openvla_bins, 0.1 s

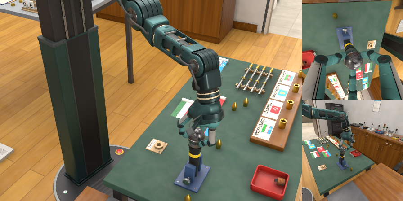R 136 103 1043, -12 64 76, -43 -73 54, 45, tips 0 -28 152, 28 16 152, -28 16 152. Camera 870, -1 -81 -58

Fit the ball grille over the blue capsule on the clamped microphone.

127 128 128 128 148 142 52 128 128 128 128 128 128 128 128 128
